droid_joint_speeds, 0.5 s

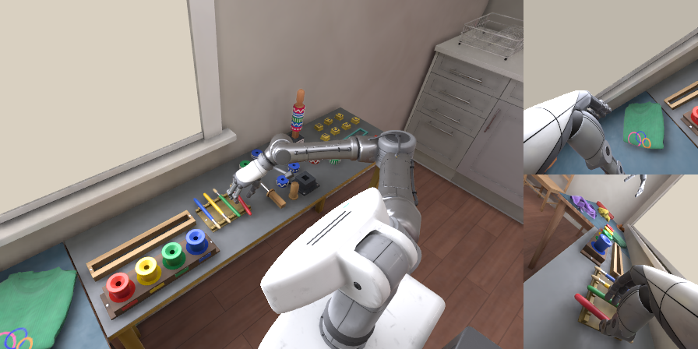R joints 43 79 -50 115 103 -41 -42, 589 -299 54, 19 9 -98, 28 95 14, 35, tips 14 25 134, 25 76 136, 7 76 135, -11 43 71. L joints 39 85 -3 124 81 -93 45, 548 422 339, 0 0 -100, -100 0 0, 104, tips 9 10 133, 25 -112 135, 7 -113 135, -11 -113 131. Torso joints 627. Base. Camera 21 223 895, 49 -53 -69, -71 -70 3

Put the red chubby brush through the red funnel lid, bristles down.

[-0.06, -0.07, -0.03, -0.06, -0.05, 0.04, -0.06, 0.82, 0.003, 0.017, 0.000, 0.000, -0.019, 0.000, 0.000, -0.016, 0.000, 0.000, 0.000, 0.000, 0.00, 0.00, 0.00, 0.00, 0.00, 0.00, 0.00, 0.00, 0.000, 0.000, 0.000, 0.000, 0.000, 0.000, 0.000, 0.000, 0.000, 0.000, 0.000, 0.000, 0.000, 0.000, 0.000, 0.000]
